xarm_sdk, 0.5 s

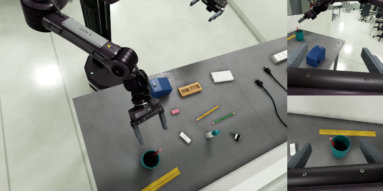R 701 -502 1084, 74 -32 -60, -32 -94 10, 98. L 533 91 1176, -16 -98 -10, -99 16 2, 110. Camera 677 -670 1681, -15 40 -90, 78 61 14
right.set_servo_cartesian([701.5, -501.6, 1084.0, 170.2, -52.8, -11.1])
right.set_gripper_position(760)
left.set_servo_cartesian([532.6, 90.8, 1175.7, 168.4, -84.2, -87.8])
left.set_gripper_position(850)

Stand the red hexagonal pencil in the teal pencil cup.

right.set_servo_cartesian([682.3, -492.5, 1122.1, 169.7, -52.5, -10.8])
right.set_gripper_position(850)
left.set_servo_cartesian([532.4, 90.7, 1175.9, 168.3, -84.2, -87.6])
